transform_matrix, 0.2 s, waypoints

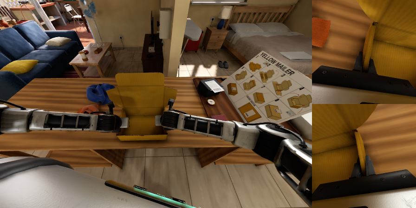R 424 43 836, 49 14 -86, 27 -96 0, 11. L 361 273 825, 49 14 -86, 26 -97 -1, 9. Base. Head 14 50. Camera 113 18 1348, 63 16 -76, 24 -97 0
right matrix: 0.832 0.268 0.486 0.424 0.230 -0.964 0.136 0.043 0.504 -0.001 -0.864 0.836; gripper: 0.011
left matrix: 0.835 0.260 0.486 0.361 0.222 -0.966 0.136 0.273 0.504 -0.006 -0.863 0.825; gripper: 0.009
base: 0.000 0.000 0.000
head: 0.242 0.870

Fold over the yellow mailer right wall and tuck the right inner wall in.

right matrix: 0.836 0.267 0.479 0.425 0.231 -0.964 0.133 0.042 0.497 -0.001 -0.868 0.827; gripper: 0.006
left matrix: 0.838 0.254 0.483 0.361 0.219 -0.967 0.129 0.273 0.500 -0.002 -0.866 0.818; gripper: 0.000
head: 0.240 0.869
